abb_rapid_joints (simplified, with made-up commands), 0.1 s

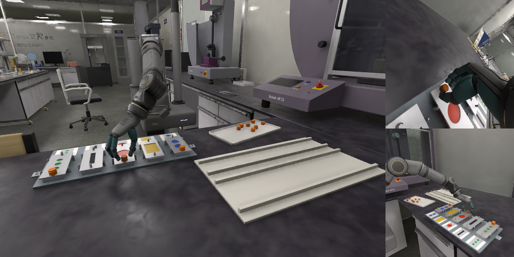R joints 14 44 3 76 128 -47 -90, 593 -215 843, 3 -7 -100, 34 -94 8, 24, tips 13 21 104, 18 59 105, 4 58 105. Torso joints 460. Base. Camera 1146 -219 1112, -87 34 -35, 37 93 -1
MoveAbsJ [14.3,43.5,2.6,76.3,128.1,-47.4,-90.5], v10, fine, tool0;
g_MoveTo 24.4;
Set_thumb [13.2,21.1,104.1];
Set_index [18.0,58.6,105.0];
Set_middle [3.6,57.6,104.6];
Set_torso [459.7];
Set_base [0.0,0.0,0.0];

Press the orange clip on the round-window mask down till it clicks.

MoveAbsJ [12.9,41.5,2.7,77.4,129.2,-49.3,-90.8], v80, fine, tool0;
g_MoveTo 24.7;
Set_thumb [13.3,21.3,104.1];
Set_index [18.0,58.7,105.0];
Set_middle [3.6,57.1,104.6];
Set_base [0.1,-0.1,0.0];
